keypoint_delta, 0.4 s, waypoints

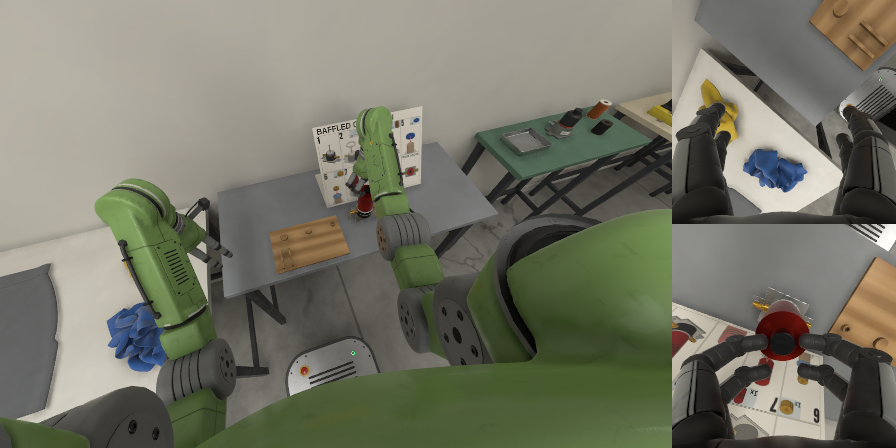R 99 619 541, 0 100 0, -75 0 -67, 30, tips 18 -23 131, 18 23 131, -18 22 130, -18 -23 131. L -359 553 289, -10 97 24, 81 22 -54, 126, tips 18 74 147, 18 -74 147, -18 -74 147, -18 74 147. Base. Head -17 57. Camera 749, 0 84 54, 100 0 0

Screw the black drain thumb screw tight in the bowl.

R493500484459500512545500488t500499500i500500500m500500499r500501500 L500500500 B500500500
